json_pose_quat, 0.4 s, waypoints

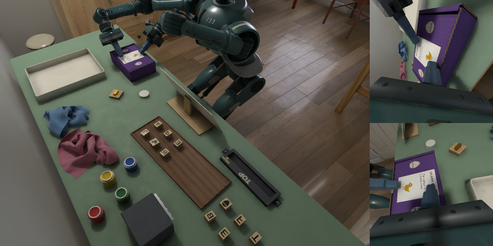R 544 -86 81, -21 72 -66, 96 27 0, 0. L 436 -78 77, 79 23 -58, -55 -16 -82, 0. Base. Camera 608 1038 788, -22 -61 -76, -94 35 -1
{"right": {"position": [0.544, -0.086, 0.081], "rotation": [0.327, -0.550, -0.728, -0.246], "gripper": 0.000}, "left": {"position": [0.436, -0.078, 0.077], "rotation": [0.369, -0.709, 0.534, -0.276], "gripper": 0.000}, "base": [0.000, 0.000, 0.000]}

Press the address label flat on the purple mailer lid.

{"right": {"position": [0.545, -0.091, 0.090], "rotation": [0.326, -0.552, -0.728, -0.242]}, "left": {"position": [0.431, -0.078, 0.098], "rotation": [0.368, -0.709, 0.535, -0.275]}}
